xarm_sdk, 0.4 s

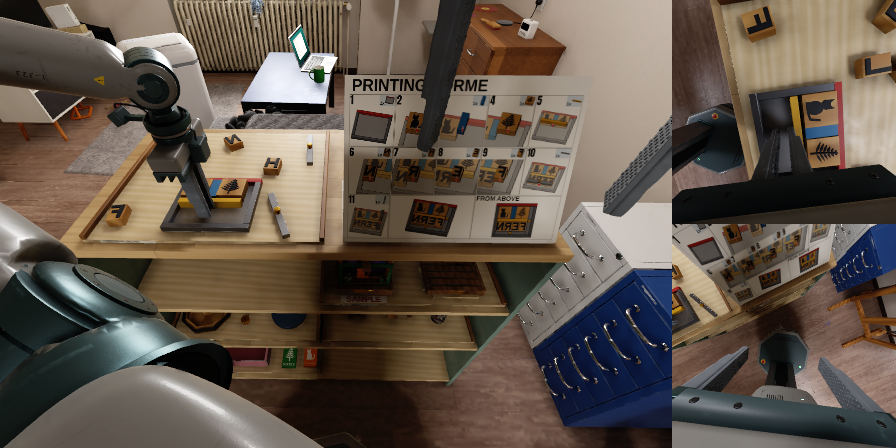R 359 43 333, 0 0 -100, 0 -100 0, 128. L 344 527 32, 0 0 -100, 83 56 0, 16. Base. Camera 120 48 471, 56 38 -73, 56 -83 0
right.set_servo_cartesian([359.4, 42.6, 332.9, 179.9, 0.1, 0.0])
right.set_gripper_position(850)
left.set_servo_cartesian([344.3, 526.6, 31.7, -179.9, -0.1, 124.0])
left.set_gripper_position(103)
base.move(0.0, 0.0, 0.0)

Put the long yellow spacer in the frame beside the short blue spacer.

right.set_servo_cartesian([359.2, 42.3, 333.1, 179.9, 0.2, 0.0])
left.set_servo_cartesian([350.0, 529.8, 31.3, -180.1, -0.1, 124.0])
base.move(-0.1, -0.2, 0.0)
